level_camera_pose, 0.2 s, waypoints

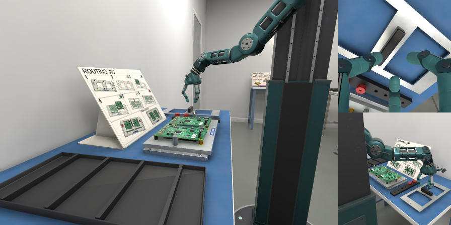R 142 145 1051, 1 100 -2, 97 -2 -22, 43, tips 0 -30 153, 26 15 152, -26 15 153. Base. Camera 232, 0 21 98, 100 2 0
R535536513501600498597498478043t500500500i500500500m500500500 B500500500

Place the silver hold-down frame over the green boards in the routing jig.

R534539513500600500595500469043 B499500500
